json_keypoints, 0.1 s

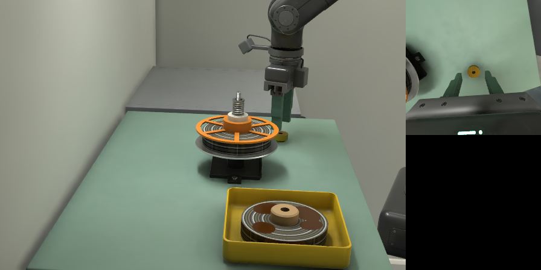R 397 25 45, 0 0 -100, 0 -100 0, 50. Camera 45 1160 441, 40 -85 -34, -90 -43 2
{"arm": {"points": [397.4, 25.0, 165.5, 397.3, 60.3, 45.5, 397.7, -9.7, 45.4]}}

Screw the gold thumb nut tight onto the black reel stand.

{"arm": {"points": [397.2, 24.9, 142.0, 397.0, 60.2, 22.1, 397.3, -9.9, 22.0]}}
